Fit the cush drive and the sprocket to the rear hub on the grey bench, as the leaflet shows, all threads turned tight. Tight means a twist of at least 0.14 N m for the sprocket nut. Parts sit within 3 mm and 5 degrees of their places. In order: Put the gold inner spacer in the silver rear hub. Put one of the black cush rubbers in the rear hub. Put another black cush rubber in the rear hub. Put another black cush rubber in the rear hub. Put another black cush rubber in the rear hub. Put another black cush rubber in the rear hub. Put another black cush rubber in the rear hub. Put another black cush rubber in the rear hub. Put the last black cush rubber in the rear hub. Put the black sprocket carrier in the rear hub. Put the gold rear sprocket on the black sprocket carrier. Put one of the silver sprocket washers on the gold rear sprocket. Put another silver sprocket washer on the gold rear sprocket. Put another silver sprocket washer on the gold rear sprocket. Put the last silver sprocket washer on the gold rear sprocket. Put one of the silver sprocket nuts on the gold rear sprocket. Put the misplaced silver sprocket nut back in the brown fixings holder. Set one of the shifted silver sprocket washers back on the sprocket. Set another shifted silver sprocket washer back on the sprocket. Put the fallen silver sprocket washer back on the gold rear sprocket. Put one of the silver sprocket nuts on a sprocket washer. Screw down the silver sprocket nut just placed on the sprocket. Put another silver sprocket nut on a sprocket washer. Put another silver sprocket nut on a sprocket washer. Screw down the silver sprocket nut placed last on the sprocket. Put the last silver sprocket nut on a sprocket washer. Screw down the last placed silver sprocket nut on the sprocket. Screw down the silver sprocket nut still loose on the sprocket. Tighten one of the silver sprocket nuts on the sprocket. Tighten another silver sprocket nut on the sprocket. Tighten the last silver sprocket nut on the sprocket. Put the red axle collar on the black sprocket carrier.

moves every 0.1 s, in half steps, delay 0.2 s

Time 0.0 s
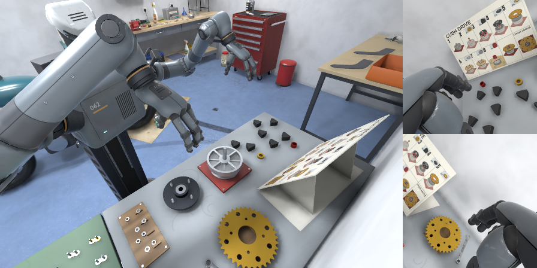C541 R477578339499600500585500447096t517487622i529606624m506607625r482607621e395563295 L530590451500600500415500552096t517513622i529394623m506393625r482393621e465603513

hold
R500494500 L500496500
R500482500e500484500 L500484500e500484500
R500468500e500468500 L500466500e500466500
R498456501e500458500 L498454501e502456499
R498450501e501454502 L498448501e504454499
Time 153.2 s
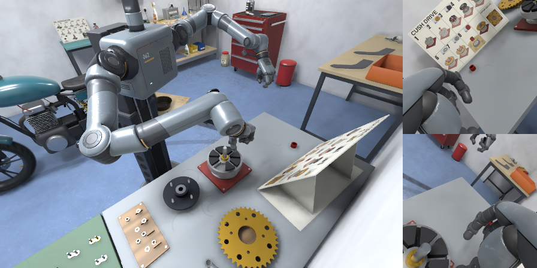C541 R523626374502600503563497578024t517519623i526574625m506544575r487540567e422590341 L570622485500600500461500592021t517480608i526428609m506456575r487460566e499550565

R491496498 L493496498 B476501447
B474501444
B477501451
B483501465
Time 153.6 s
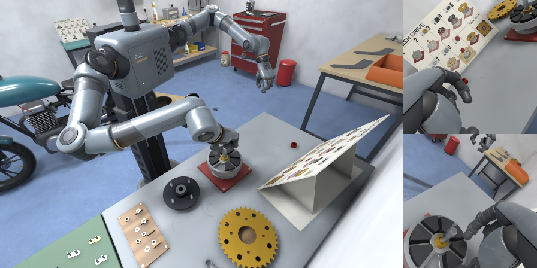C541 R500625364502600502573497569024t517519623i526574625m506544575r487540567e396589346 L563622467500600500474500597021t517480608i526428609m506456575r487460566e504550557

R509502502 B493500484
R511504501 L509504504 B506500494
B522500488
B536499474
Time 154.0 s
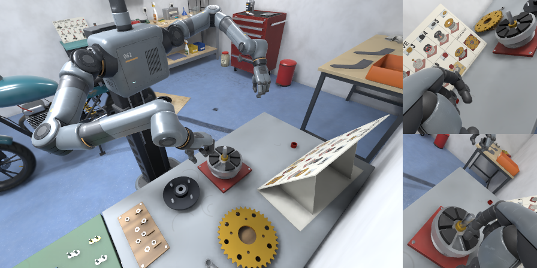C541 R489625361503600502578496563024t517519623i526574625m506544575r487540567e383590350 L559621459500600500481500598021t517480608i526428609m506456575r487460566e507550553

L505504488 B548499461
L504504484 B553498457
B555498457
R498498501 B549498461
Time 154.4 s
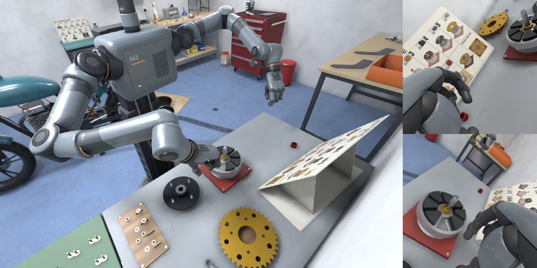C541 R493625343503600502582497557024t517519623i526574625m506544575r487540567e386590343 L570622436500600500489500599021t517480608i526428609m506456575r487460566e522550537

B540499471
L494496508 B526499482
R496496509 L495496512 B511500493
hold
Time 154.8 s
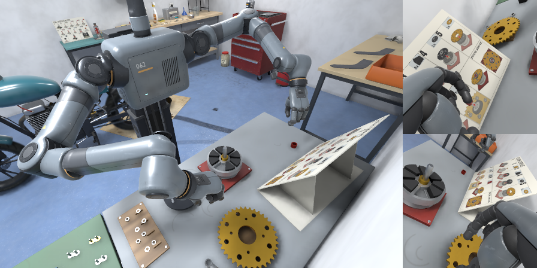C541 R493626320503600502588497547024t517519623i526574625m506544575r487540567e387590331 L581622403499600501500499600021t517480608i526428609m506456575r487460566e545550508

hold
hold
hold
L502502493
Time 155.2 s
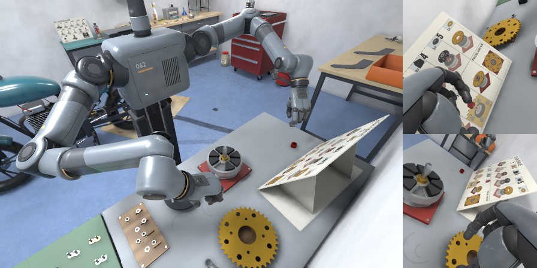C541 R493625320503600501588497547024t517519623i526574625m506544575r487540567e387590330 L580622403500600500501500600021t517480608i526428609m506456575r487460566e547550504

hold
hold
hold
hold
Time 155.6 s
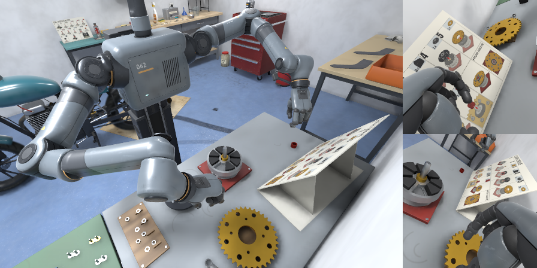C541 R493626319503600502588497547024t517519623i526574625m506544575r487540567e387590330 L581622402500600500501500600021t517480608i526428609m506456575r487460566e547550504

R496482493500504500500t500497500i500503500
R489468480500508500500
R470490458500518500500
R455526438500528500500
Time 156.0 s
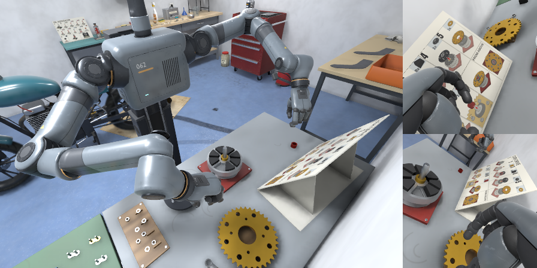C541 R493623319503600502589497545026t517518623i526576625m506544575r487540567e387589330 L581622402500600500501500600021t517480608i526428609m506456575r487460566e547550504

R448550427500532500500
R447558423500532500500
R448560423500532500500
R450558426500532500500
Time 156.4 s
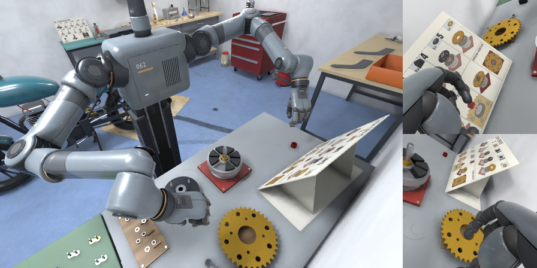C541 R481631303503600501597497523028t517516623i526577625m506544575r487540567e377589332 L581622402500600500501500600021t517480608i526428609m506456575r487460566e547550504

R450558426500534500500
R450558428500532500500
R454564436500528500500
R463566446498524501500
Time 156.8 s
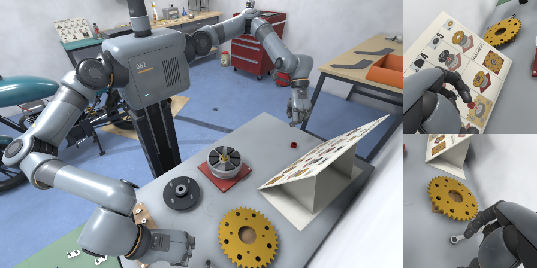C541 R472642289503600501600497501028t517516623i526577625m506544575r487540567e373591335 L581622402500600500501500600021t517480608i526428609m506456575r487460566e547550504

R479560468498514501500
R493544487498506501500
R498524499
hold
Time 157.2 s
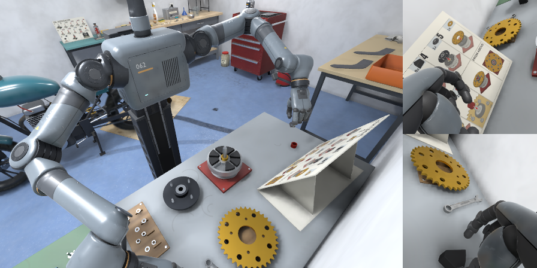C541 R465655279504600501599497487028t517516623i526577625m506544575r487540567e373595337 L581622402500600500501500600021t517480608i526428609m506456575r487460566e547550504

hold
R500500500
R500502500t500503500i500497500
R502510499t501504500m500500499r500500499
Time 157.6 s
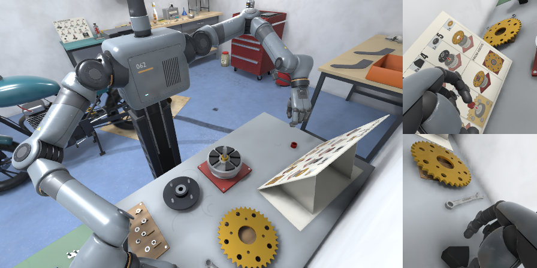C541 R465657279503600500599497486028t517516623i526577625m506544575r487540567e373596337 L581622402500600500501500600021t517480608i526428609m506456575r487460566e547550504

R504520501t501507499i500494499m500500497r500500497
R502522501t500501500i500499500m500500499r500500499
R500520500m500500501r500500501
R500512500
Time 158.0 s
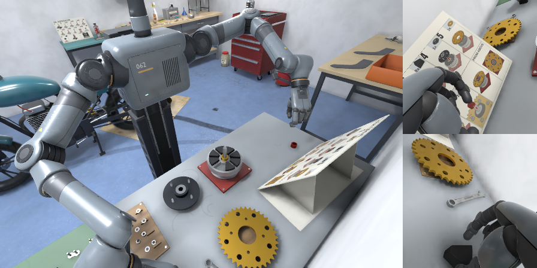C541 R466661279503600500599497486021t517521623i526572624m506544573r487540565e375597338 L581622402500600500501500600021t517480608i526428609m506456575r487460566e547550504

Rr500500501
hold
hold
Rt500504500i500495500
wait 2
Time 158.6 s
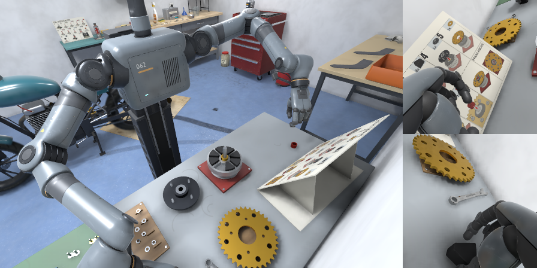C541 R466662279503600500599497486023t517519623i526574625m506544575r487540567e375598338 L581622402500600500501500600021t517480608i526428609m506456575r487460566e547550504

Rt500503500i500495500
Rt500503500i500495500
Ri500495500
Rt500503500i500497500
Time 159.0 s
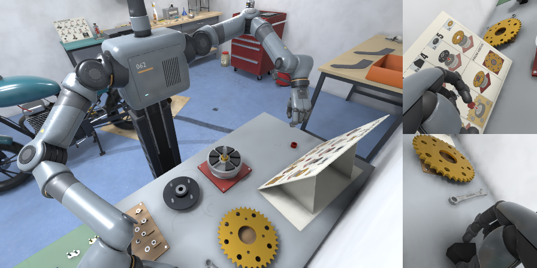C541 R466662279503600500599497486016t517523623i525568625m506544575r487540567e375598338 L581622402500600500501500600021t517480608i526428609m506456575r487460566e547550504

Ri500497499m500500499r500500499
Ri500497499m500500497r500500497
Rt500504500i499495499
Rm500500497r500500497
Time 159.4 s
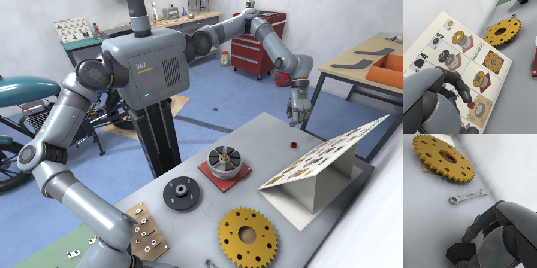C541 R466662279503600500599497486014t517524624i525566625m506544575r487540566e375598338 L581622402500600500501500600021t517480608i526428609m506456575r487460566e547550504

Rt501504499m500500497r500500497
Rt501505499m500500497r500501498
hold
hold
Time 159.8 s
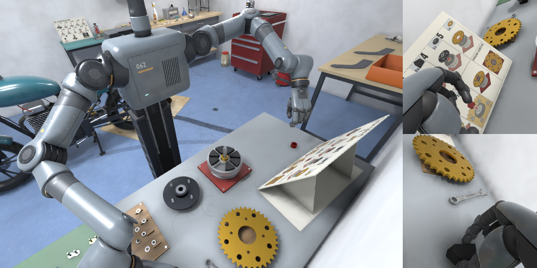C541 R466662279503600500599497486013t517525624i525565625m506544570r487540562e375598338 L581622402500600500501500600021t517480608i526428609m506456575r487460566e547550504

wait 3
R501478504m500500499r500500499
R505454511500502500500e482476494
R516442535500506500500i500495499
R527440563500512500500r500500499
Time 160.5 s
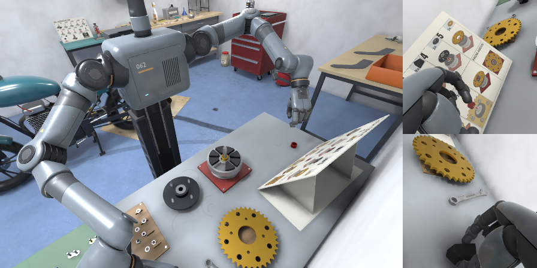C541 R466661279503600500599497486013t517525624i525565625m506544569r487541562e374597338 L581622402500600500501500600021t517480608i526428609m506456575r487460566e547550504

R534450582500514500500t501505499m500500499
R538460587500516500500t501507499i500493498
R541466593502518499500t501508499i499492498m500500498r500501499
R541466593502518499500r500501498
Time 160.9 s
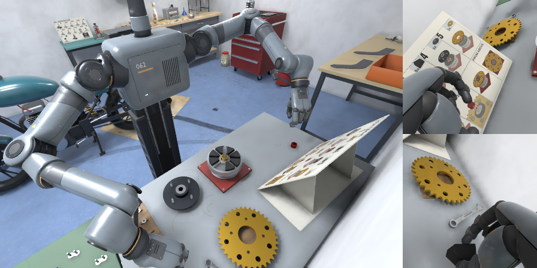C541 R472647293503600499597497477013t517525624i525565625m506544568r487541560e367594339 L581622403500600500501500600021t517480608i526428609m506456575r487460566e547550504

R541466593500516500500m500501498
R541466591500516500500t501508498
R541466593500518500500
R541464593500518500500
